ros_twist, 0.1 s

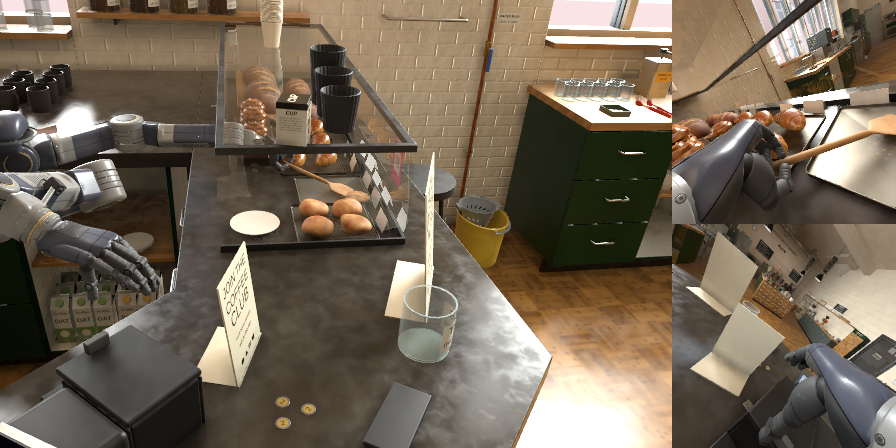R 457 -471 201, 36 -11 -93, 88 -29 38, 96, tips 15 -12 123, 21 106 124, 4 106 125, -13 107 122, -28 104 102. L 810 376 38, 46 9 -88, -60 -70 -39, 0, tips 17 -35 107, 19 -56 108, 7 -45 63, -10 -43 56, -22 -42 51. Camera 645 -1258 750, 17 86 -49, 98 -17 5

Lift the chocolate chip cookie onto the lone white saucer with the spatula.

right_twist: {linear: {x: 0.000, y: 0.000, z: 0.000}, angular: {x: 0.00, y: 0.00, z: 0.00}}
right_gripper: {position: 0.096}
right_thumb: {thumb_x: 0.000, thumb_y: 0.000, thumb_z: 0.000}
right_index: {index_x: 0.000, index_y: 0.000, index_z: 0.000}
right_middle: {middle_x: 0.000, middle_y: 0.000, middle_z: 0.000}
right_ring: {ring_x: 0.000, ring_y: 0.000, ring_z: 0.000}
right_little: {little_x: 0.000, little_y: 0.000, little_z: 0.000}
left_twist: {linear: {x: 0.003, y: 0.003, z: 0.014}, angular: {x: 0.00, y: 0.00, z: 0.00}}
left_gripper: {position: 0.000}
left_thumb: {thumb_x: 0.000, thumb_y: 0.000, thumb_z: 0.000}
left_index: {index_x: 0.000, index_y: 0.000, index_z: 0.000}
left_middle: {middle_x: 0.000, middle_y: 0.000, middle_z: 0.000}
left_ring: {ring_x: 0.000, ring_y: 0.000, ring_z: 0.000}
left_little: {little_x: 0.000, little_y: 0.000, little_z: 0.000}
